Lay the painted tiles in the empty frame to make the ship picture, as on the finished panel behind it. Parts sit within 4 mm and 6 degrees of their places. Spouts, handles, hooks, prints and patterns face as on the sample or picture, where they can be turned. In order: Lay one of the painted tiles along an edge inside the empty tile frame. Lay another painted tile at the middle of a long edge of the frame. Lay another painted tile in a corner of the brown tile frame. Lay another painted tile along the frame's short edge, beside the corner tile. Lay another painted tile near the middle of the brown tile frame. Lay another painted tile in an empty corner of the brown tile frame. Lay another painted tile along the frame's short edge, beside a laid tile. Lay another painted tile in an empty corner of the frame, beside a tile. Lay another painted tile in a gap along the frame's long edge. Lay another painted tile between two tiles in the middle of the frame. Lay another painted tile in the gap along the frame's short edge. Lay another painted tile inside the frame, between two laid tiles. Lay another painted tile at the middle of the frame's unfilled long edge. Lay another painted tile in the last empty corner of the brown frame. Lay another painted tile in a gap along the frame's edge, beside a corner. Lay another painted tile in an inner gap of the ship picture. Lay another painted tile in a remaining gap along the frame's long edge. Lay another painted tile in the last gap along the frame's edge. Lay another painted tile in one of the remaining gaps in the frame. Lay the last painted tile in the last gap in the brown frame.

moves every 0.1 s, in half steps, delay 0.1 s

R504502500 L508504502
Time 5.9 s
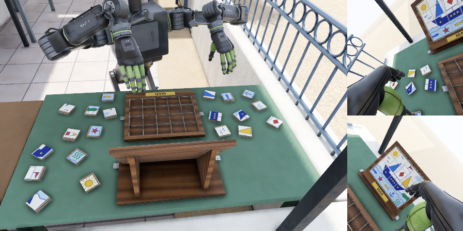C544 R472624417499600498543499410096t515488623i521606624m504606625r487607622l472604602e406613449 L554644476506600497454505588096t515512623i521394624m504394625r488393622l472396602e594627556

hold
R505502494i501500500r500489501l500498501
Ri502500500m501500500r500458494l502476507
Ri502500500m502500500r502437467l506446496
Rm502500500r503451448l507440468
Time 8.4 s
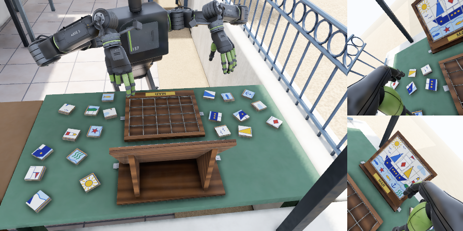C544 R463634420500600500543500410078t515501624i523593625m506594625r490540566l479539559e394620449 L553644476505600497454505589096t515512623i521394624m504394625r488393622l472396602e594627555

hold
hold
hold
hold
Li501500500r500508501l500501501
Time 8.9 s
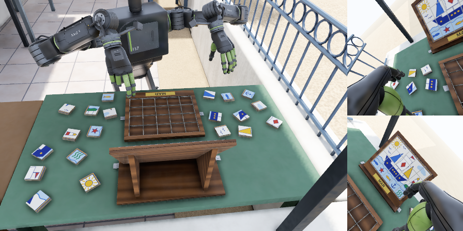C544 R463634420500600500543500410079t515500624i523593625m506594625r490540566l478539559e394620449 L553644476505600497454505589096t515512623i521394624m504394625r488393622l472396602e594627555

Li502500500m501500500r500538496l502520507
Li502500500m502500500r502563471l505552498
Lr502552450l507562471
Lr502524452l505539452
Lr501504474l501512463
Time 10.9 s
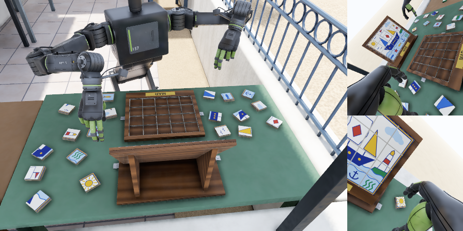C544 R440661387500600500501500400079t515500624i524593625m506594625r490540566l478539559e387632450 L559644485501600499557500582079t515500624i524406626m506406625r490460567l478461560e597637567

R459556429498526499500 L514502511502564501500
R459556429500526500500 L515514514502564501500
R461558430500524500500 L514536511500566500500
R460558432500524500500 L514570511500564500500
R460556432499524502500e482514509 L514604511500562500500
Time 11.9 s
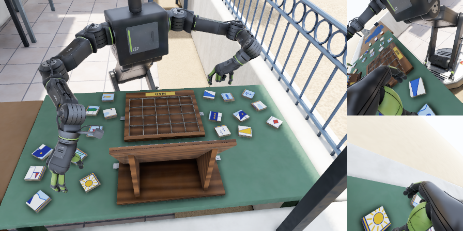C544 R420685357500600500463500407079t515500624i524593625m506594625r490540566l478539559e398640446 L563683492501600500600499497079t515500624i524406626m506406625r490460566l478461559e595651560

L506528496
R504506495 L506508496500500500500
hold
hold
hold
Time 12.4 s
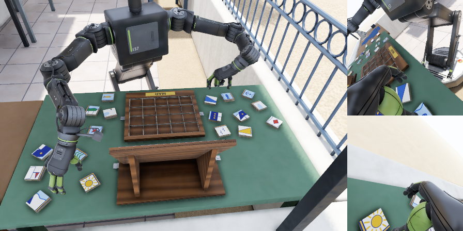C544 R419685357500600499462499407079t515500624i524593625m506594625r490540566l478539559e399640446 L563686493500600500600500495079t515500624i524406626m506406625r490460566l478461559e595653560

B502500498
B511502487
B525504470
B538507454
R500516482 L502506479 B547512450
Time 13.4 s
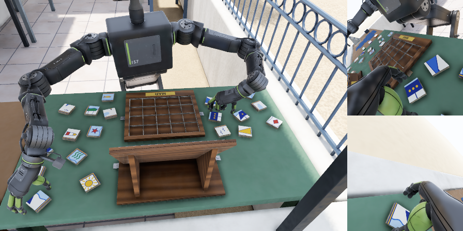C544 R395686345498600499442498418079t515500624i524593625m506594625r490540566l478539559e388638443 L565687454500600500598500478079t515500624i524406626m506406625r490460566l478461559e609651525

R530498526502488496500 L490498511
R533526501506486496500
hold
hold
R521496508
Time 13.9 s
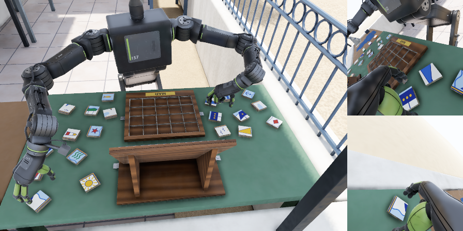C544 R398687348500600500448500415079t515500624i524593625m506594625r490540566l478539559e388639443 L561686459501600500598499480079t515500624i524406626m506406625r490460566l478461559e606652528

hold
R503500512503500499500
R505502507501500498500 L501502503498502499500 B500500500
R506510501 L498510495
R501518494 L494520484
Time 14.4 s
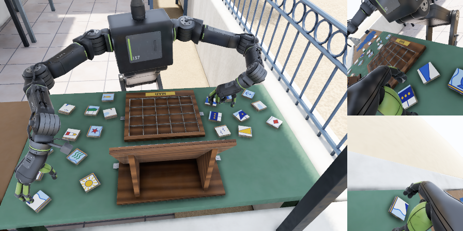C544 R398686348500600499448499415079t515500624i524593625m506594625r490540566l478539559e388639443 L562686459501600499598499479079t515500624i524406626m506406625r490460566l478461559e606652528

R493530488 L488530470
R489532486 L486534464501502503500
R491528491 L487528472
R501518498 L493520483
R509508504503498499500 L497512492
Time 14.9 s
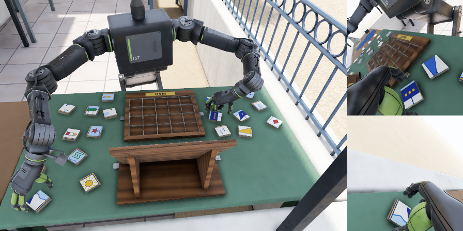C544 R394692344500600499447499415079t515500624i524593625m506594625r490540566l478539559e391641441 L558692453500600499598500478079t515500624i524406626m506406625r490460566l478461559e604655521

hold
hold
hold
R521502512
R514510516 L504506497
R508520520
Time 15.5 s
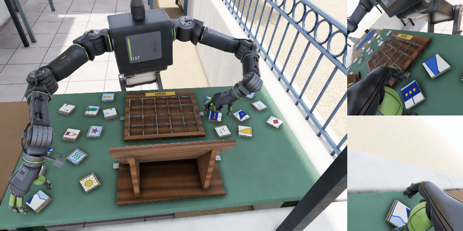C544 R393694344500600500447500416079t515500624i524593625m506594625r490540566l478539559e391642441 L558692453500600499598499478079t515500624i524406626m506406625r490460566l478461559e604655521

R511524519
R520522514
R522518511
R522514509
R522508511
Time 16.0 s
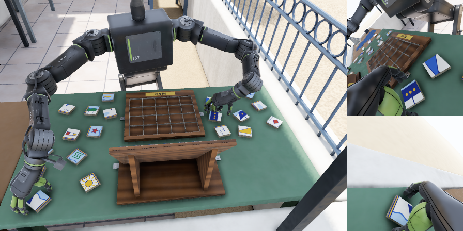C544 R392699345500600500446500416079t515500624i524593625m506594625r490540566l478539559e390644442 L558692453500600499598499478079t515500624i524406626m506406625r490460566l478461559e604655521

R523504511
R523504511
R523504511
R525504512
R525506512
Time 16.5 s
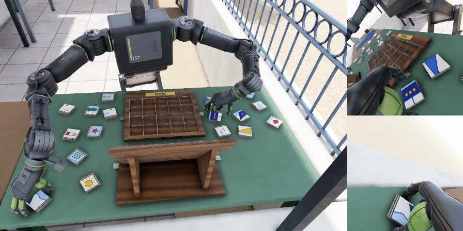C544 R392700345500600499446499416079t515500624i524593625m506594625r490540566l478539559e389645442 L558692453500600499598499478079t515500624i524406626m506406625r490460566l478461559e604655521

hold
R523506511503494499500
hold
Rm500499501
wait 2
Rt501499500 L499508497
L488520497502502501500
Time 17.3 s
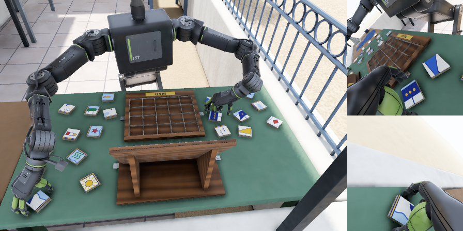C544 R392700345499600499447499415079t515500624i524593625m506594625r490540566l478539559e390645442 L558692453500600499598499478079t515500624i524406626m506406625r490460566l478461559e603655521

L480530495
L487534496
Rm501499500 L496532498
L501526498499502502500
L504520497
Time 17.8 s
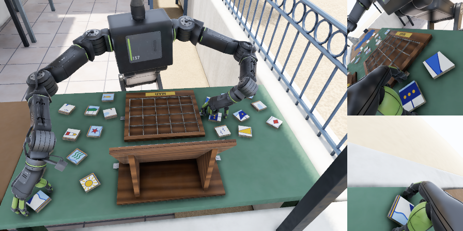C544 R392700345499600499447499415079t515499624i524593625m506594625r490540566l478539559e390645442 L555698452500600499597500477079t515500624i524406626m506406625r490460566l478461559e602658520

L504516497
hold
L503512499
Rm500499500 L503510499
hold
Li499500499
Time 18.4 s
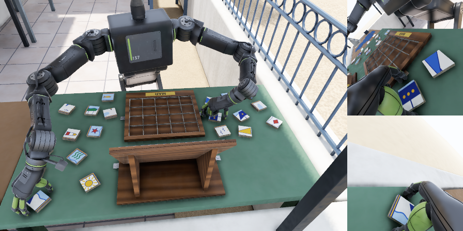C544 R392700345499600499447499415079t515500624i524593625m506594625r490540566l478539559e390645442 L554698452499600499597501477079t515500624i524406626m506406625r490460566l478461559e602658520

hold
hold
Rm500499501 L504508497
Li499500501
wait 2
L503514499503498499500
Rt500501500 L503518499504498497500
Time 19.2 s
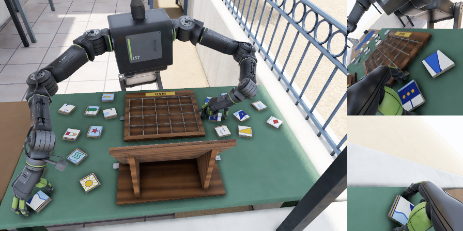C544 R392700345499600499447499415079t515499624i524593625m506594625r490540566l478539559e390645442 L554698452499600499597501477079t515500624i524406625m506406625r490460566l478461559e602658520

hold
R522506511
Rm500499500
hold
L504516497
L504506497
Rm500499500 L503494499501500498500
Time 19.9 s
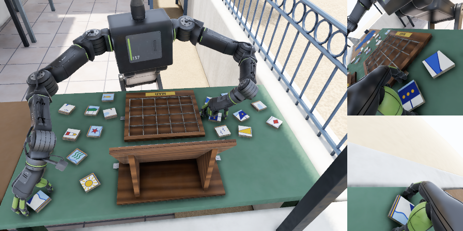C544 R392700345499600499447499415079t515500624i524593625m506594625r490540566l478539559e390645442 L554699452499600500597501477079t515500624i524406625m506406625r490460566l478461559e602658519

L503486499
L503486499
L503494499i501500500
hold
Rt500502500
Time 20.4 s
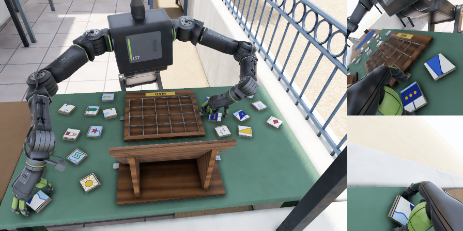C544 R392700345499600499447499415079t515499624i524593625m506593625r490540566l478539559e390645442 L554695453500600500597500478079t515500624i523406626m506406625r490460566l478461559e602657519

hold
hold
Rm500500501
L504508497
Rt500501501 L504510495
hold
Rm500501500
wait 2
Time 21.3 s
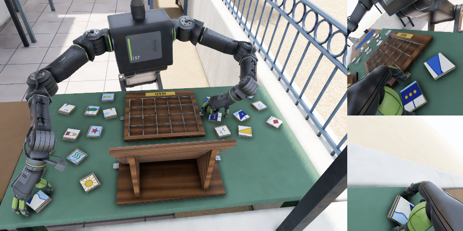C544 R392700345500600499447499415077t515502625i524593625m506594625r490540566l478539559e390645442 L555696452500600500597500478079t515500624i524406626m506406625r490460566l478461559e602657519

R517500511t500504499i500492500m500493500
R519502511t500508499i500487500m500488500
R521504512t500509499i500487500m500488500
Rt500511500i500495500m500490500
Rt500505500i500496500m500495500
Rt500504500m500496500
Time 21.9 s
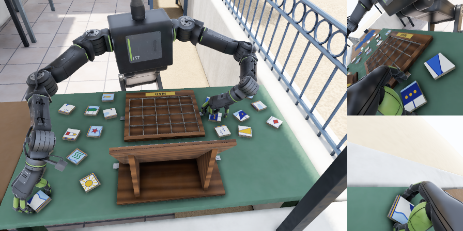C544 R392700345500600499447499415055t515511624i524580625m506581625r490540566l478539559e390645442 L555696452500600500597500478079t515500624i524406626m506406625r490460566l478461559e602657519

Ri500498500m500498500
Rt501511500i500495500m500495499r500500498l501500498
Rt501519498i499492499m500491498r500500497
Rt501521497i499491499m500491498l501500497
Rt502522497i499489499m500490498r500500497
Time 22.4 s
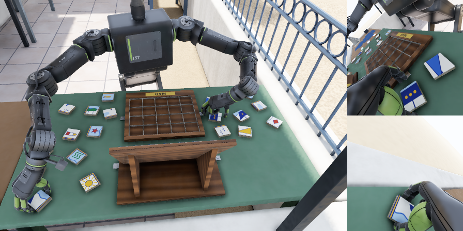C544 R392700345500600500447500415051t515512624i523578625m506579625r490540563l479539557e390645442 L555696452500600500597500478079t515500624i524406626m506406625r490460566l478461559e602657519

Rm500489498r500500497l501500497
hold
Rt502520497i499490498m500490498r500500497l500500498
Rt502519497i499492498m500492498l500500498
R517502511t502516498i500493499m500493498r499501497l500501498 L504504497
R519488511t502515498 L503496499500500500500
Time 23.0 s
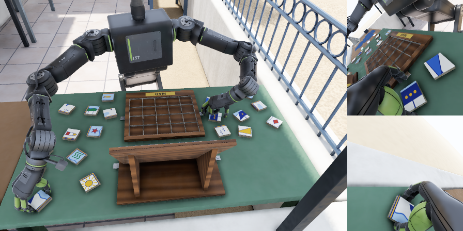C544 R392700345500600500447500415051t515512624i524578625m507578625r490540558l479539553e390645442 L555696452500600500597500478079t515500624i524406626m506406625r490460566l478461559e602657519

R519472516503496499500l500501499 L504486500501498498500
R527460531t501516498i499492499r500501499l500501499 L511478505500490500500
R546458551501492498500t501517498 L518476513500482500500
R571464574500486500500 L525484521502472501500
R582474591502486501500m499492499r500501499l500501499 L532492527502464501500
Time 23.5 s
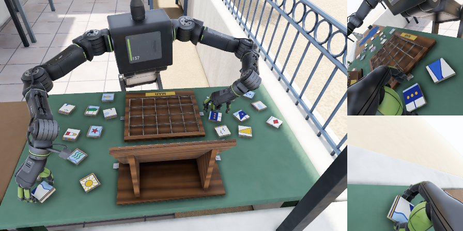C544 R399690354500600499451499413051t515512624i524578625m507578625r490542557l478541551e382642446 L557689455501600500600499491079t515500624i524406626m506406625r490460566l478461559e605654525

R589488601504486500500 L535500528499458502500
R594498604504486500500r500501499e450506538 L538506527499458502500
R598504605504484500500m500492498e453502537 L538508527499460502500
R600506605504484500500 L537506529497462501500
R605508604504484500500 L536504531496464500500
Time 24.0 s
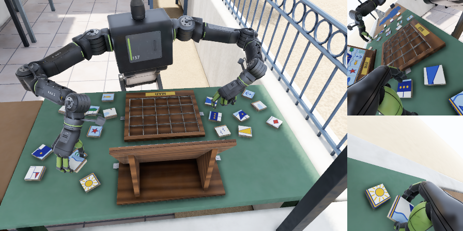C544 R422688381500600498463498407051t516512624i524578625m506578625r490543556l478542551e378642449 L567688463501600500595499531079t515500624i524406626m506406625r490460566l478461559e608649545

R606506603505484498500 L538500532496466498500
R605508600507486499500t501516498m500493498 L538496532496468498500
R607508596506486501500e486506511 L536494531496470498500
R611508596504484500500e490502506 L538492532495470497500
R616510595504484500500e500508500 L538490532495472496500
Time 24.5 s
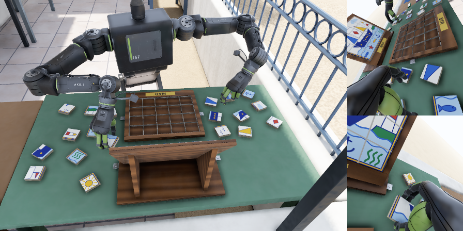C544 R448688407500600498476499403051t516512624i524578625m506578625r490543556l478542551e389643442 L576684472501600500574499567079t515500624i524406626m506406625r490460566l478461559e607639564

R622510597504482500500e509516495 L537490534496472494500
R619504594504482500500e516506494 L537490534496474494500
R618504595504480500500e523480494 L535490533496476494500
R619504594503480499500 L533490532497478492500
R619504594502482501500e538424496 L532492529497482492500e494502513
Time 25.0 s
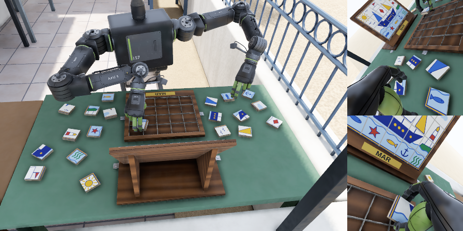C544 R476688431500600500490500401051t516512624i524578625m506578625r490543556l478542551e419642434 L584680481501600501540499592079t515500624i524406626m506406625r490460566l478461559e601630579

R617504588502482501500e545390504 L527494522497490492500e497506505
R615504583502484501500e545408513 L520498514499500493500
R613508579502484501500e537462511 L511504510501508494500
R613510575500486500500e535490510
R605510571500486500500e527506509
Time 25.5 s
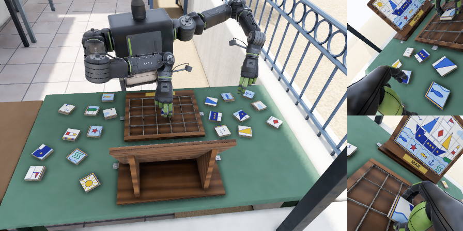C544 R508690456500600500504500400051t516512624i524578625m506578625r490543556l478542551e455626441 L588678484501600501525499597079t515500624i524406626m506406625r490460566l478461559e598629584

R598512554498488499500e511528501
R584514537e490546488
R557512519500496500500e468528480
R535508506e449506468 Le515508474
R519504498t500517498
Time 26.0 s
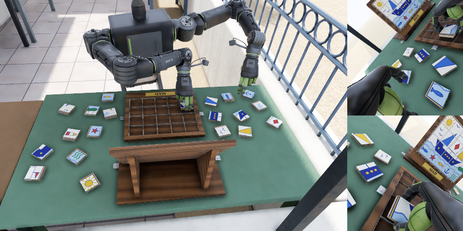C544 R522692464499600500510500400051t516512624i524578625m506578625r490543556l478542551e471634448 L588678484502600501526499597079t515500624i524406626m506406625r490460566l478461559e598629584

L504504500
R508506493501502498500
hold
hold
R513512491
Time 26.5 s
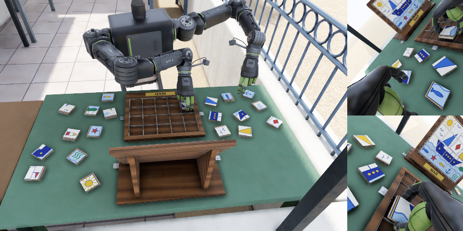C544 R523692464501600500510500400051t515512624i524578625m506578625r490543556l478542551e471635448 L588678484502600501526499597079t515500624i524406626m506406625r490460566l478461559e598629584

R514520489
R513522491499500502500
R511518492e429510454
Re429510454 Le515510474
hold
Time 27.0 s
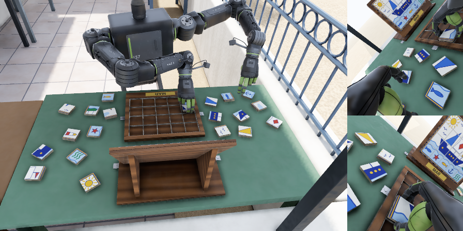C544 R524695464500600500510500401051t515512624i524578625m506578625r490543556l478542551e471638448 L588677484502600501526499597079t515500624i524406626m506406625r490460566l478461559e598628584

L504508502500516496500
hold
Rt502513499i499494499m500494499
Rt501504500i500498500m500498500
Rt500499500i500501500m500501500
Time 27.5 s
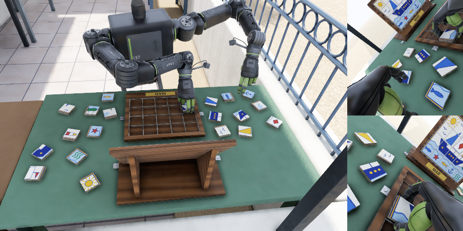C544 R524695464500600500510500401052t515512624i524578625m507579625r490543556l478542551e471638448 L588677484501600501525499597079t515500624i524406626m506406625r490460566l478461559e598629584

Rt499497500i500503500m500503500
Rt499495500i500505500m500505500
Rt500494500i500508500m500508500r500500503l500498504
Rt500497500i500506500m500506500r500499503l500499503
Ri500503500m500503500r500498507l501498505
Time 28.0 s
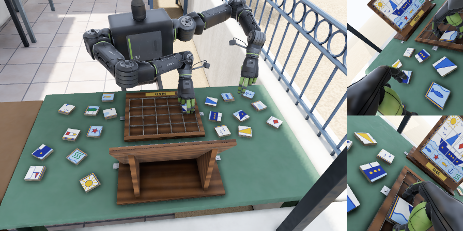C544 R524695464500600500510500401066t515505624i524587625m507587625r490542558l478540553e471638448 L588677484501600501525499597079t515500624i524406626m506406625r490460566l478461559e598629584

Rt500501500r500499504
Rr500500504l500500502
Rr500500502l500500502
Rr500500502
Rr500500502l500500502
R507502495t500494500i500506500m500506500l500500502
R505494494i500507500r500499501
